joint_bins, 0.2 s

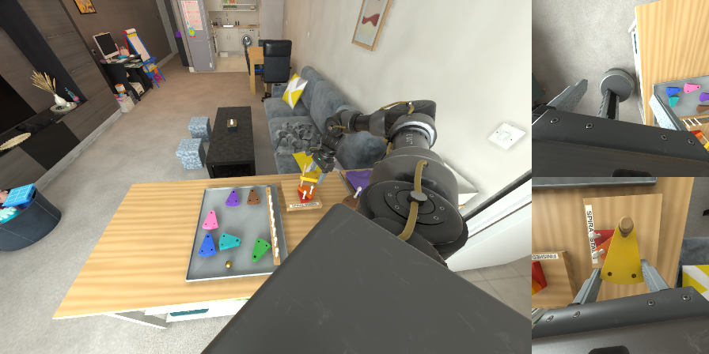R joints 84 83 -110 76 -61 15 23, 372 -665 145, 8 16 -98, 89 -46 0, 67. L joints 137 40 -124 120 -72 29 -170, 450 299 429, 0 0 -100, 44 -90 0, 110. Torso joints 916. Base. Head -45 45. Camera 108 -58 754, 50 -50 -71, -71 -71 0

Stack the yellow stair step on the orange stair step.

120 125 126 125 138 130 129 117 128 128 128 128 128 128 128 255 128 128 128 128 128 128
